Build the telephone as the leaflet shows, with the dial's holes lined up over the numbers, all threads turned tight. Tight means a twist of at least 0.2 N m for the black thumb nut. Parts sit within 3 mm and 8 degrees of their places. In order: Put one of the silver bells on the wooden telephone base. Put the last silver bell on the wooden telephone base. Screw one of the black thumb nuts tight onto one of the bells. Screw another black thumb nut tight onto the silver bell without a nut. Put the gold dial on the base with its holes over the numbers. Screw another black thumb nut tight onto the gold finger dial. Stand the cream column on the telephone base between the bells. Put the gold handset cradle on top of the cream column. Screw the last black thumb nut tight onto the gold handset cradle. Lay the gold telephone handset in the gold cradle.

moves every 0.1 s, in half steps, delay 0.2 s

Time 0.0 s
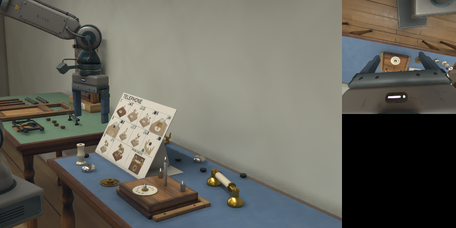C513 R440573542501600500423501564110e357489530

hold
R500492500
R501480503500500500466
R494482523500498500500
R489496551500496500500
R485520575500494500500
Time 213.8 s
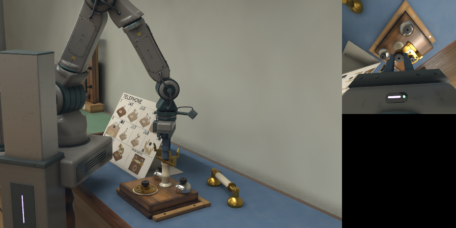C513 R496614581501600499487499401023e446483576

R500500500500544500500
R500500500500574500500
R500500500500598500500
R500500500500612500500
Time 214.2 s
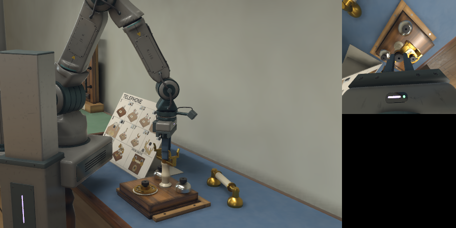C513 R496614581501600499473499404023e446483577

R500500500500616500500
R500500500500616500500
R501500502500616500500
R501500502500614500500
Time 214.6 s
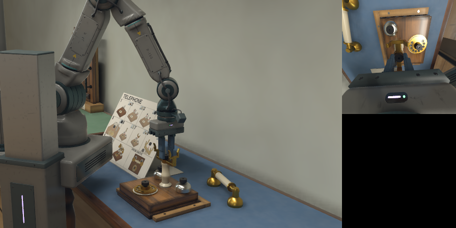C513 R496614581500600499414500450023e447482583

R501500502500614500500
R501500502500616500500e504498521
R501500502500616500500
R501500502500616500500
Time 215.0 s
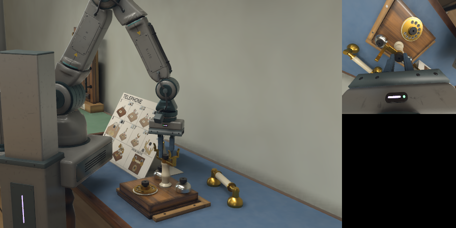C513 R496614581500600500405500531023e449482589

R503500501500616500500
R503500501500616500500
R503500501500616500500
R503500501500616500500
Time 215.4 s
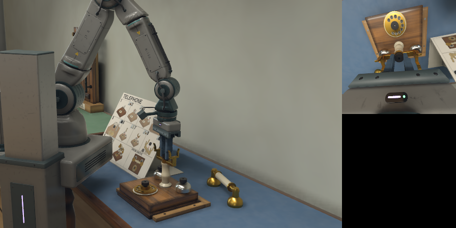C513 R496614581500600501461500592023e450482594

R503500501500614500500
R503500501500614500500
R503500501500616500500
R502500499500616500500
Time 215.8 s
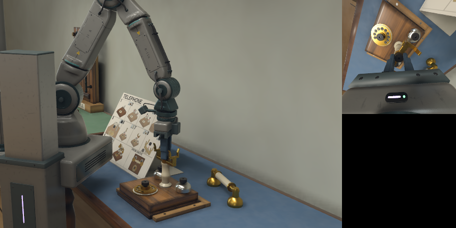C513 R495614581501600501542499591023e451482600

R502500499500616500500
R502500499500616500500
R502500499500616500500e508508533
R502500499500616500500
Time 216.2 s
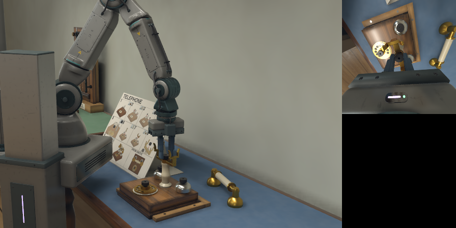C513 R496614581501600501596499528023e452484607

R502500499500616500500
R501500497500618500500
R501500497500618500500
R499500498500618500500
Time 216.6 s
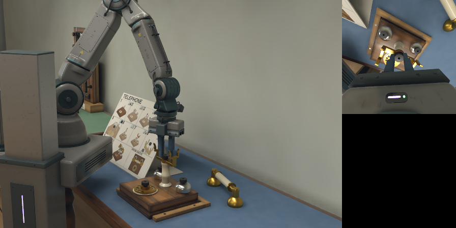C513 R496614581501600500585499448023e454486615

R499500498500618500500
R499500498500620500500
R499500498500620500500
R500500500500606500500
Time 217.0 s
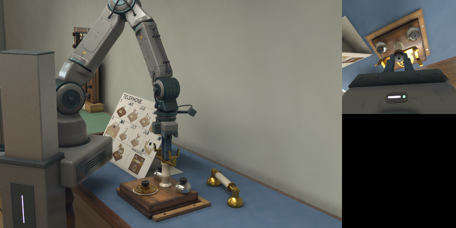C513 R496615581501600500518500402023e457490625

R500500500498580501500
R500500500498550501500
hold
hold
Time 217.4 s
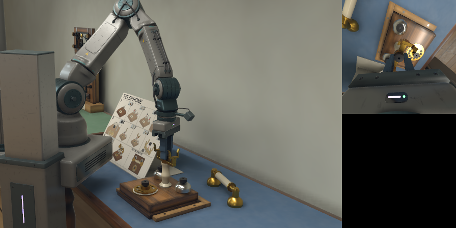C513 R496615581500600500448500414025e460496634

hold
R500500500500526500500
R500500500500548500500e506512513
R500500500500538500500
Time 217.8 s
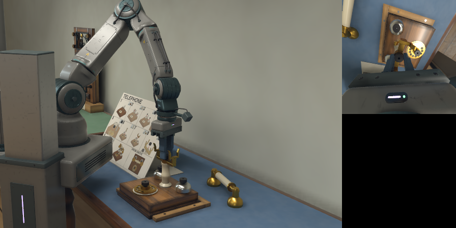C513 R496615581500600499441499420024e460497636

hold
hold
R500500500500502500517
hold
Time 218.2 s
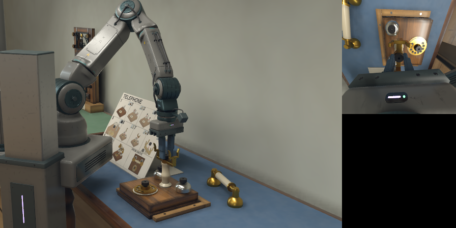C513 R496615581500600499424499435023e461498637

hold
hold
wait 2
R500488500
R500470500500496500500
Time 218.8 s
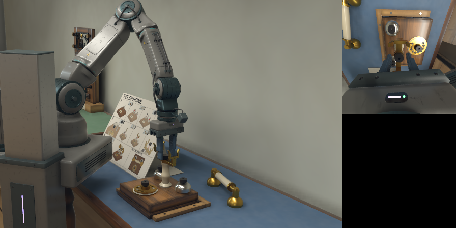C513 R496615581500600499424500435040e461498638

R501442502500480500500
R501424502500458500512
R511424503500434500500
R525440506501418502500
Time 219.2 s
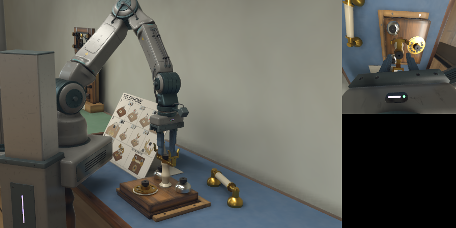C513 R496608581500600499428500431040e456495638

R542468507501412502500
R550494509501412502500
R561518512500412500500
R567530513500410500500
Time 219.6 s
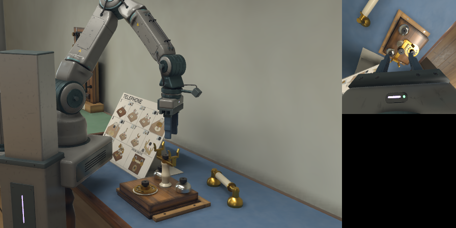C513 R501596582500600500475500403052e448487632

R569538514500410500500
R569538514500410500500
R569538514502410499500
R570538516502410499500
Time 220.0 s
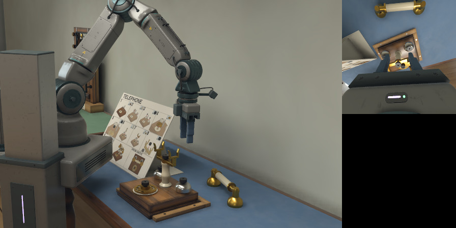C513 R514601585500600499539500408052e457490626

R572540515502412499500
R575542515500410500500
R579546515500410500500
R580552517502412499500
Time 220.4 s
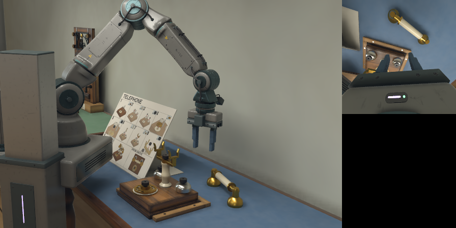C513 R529609588500600500587500451052e468497622

R565564514502422499500
R543570509502436499500
R521558504501460497500
R507538500501484497500
